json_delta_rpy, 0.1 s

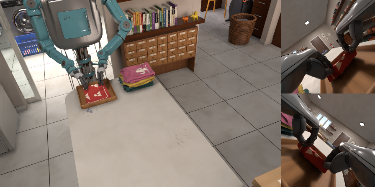R 488 -46 65, 48 21 -85, 83 20 52, 0, tips 16 44 122, 18 59 125, 4 56 123. L 486 59 63, 49 -18 -85, -84 17 -52, 0, tips 17 -44 123, 24 -56 126, 5 -54 124. Base. Camera 1743 -47 899, -76 23 -61, 34 94 -7

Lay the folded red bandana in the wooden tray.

{"right": {"position": {"x": -2.1, "y": -0.1, "z": -1.2}, "rotation": {"roll": 0.2, "pitch": 0.1, "yaw": 0.0}}, "left": {"position": {"x": -2.2, "y": -0.1, "z": -1.4}}}
